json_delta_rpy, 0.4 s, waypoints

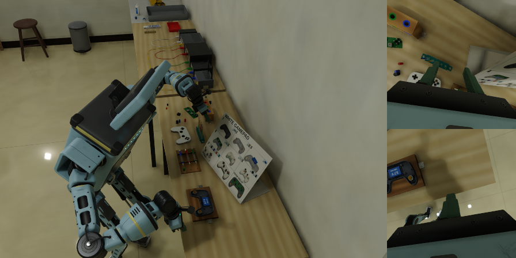R 512 -215 123, 31 17 -93, 49 -87 0, 0. L 346 491 188, 27 27 -92, 73 -69 1, 59. Base. Camera 834 -958 1364, -28 72 -64, 93 38 2

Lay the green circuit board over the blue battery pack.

{"right": {"position": {"x": 0.0, "y": -0.1, "z": 0.0}}, "left": {"position": {"x": -112.6, "y": 89.2, "z": -22.0}, "rotation": {"roll": 0.5, "pitch": -0.2, "yaw": 3.7}}, "base": {"forward": -0.1, "left": 0.1, "turn_left": 0.0}}
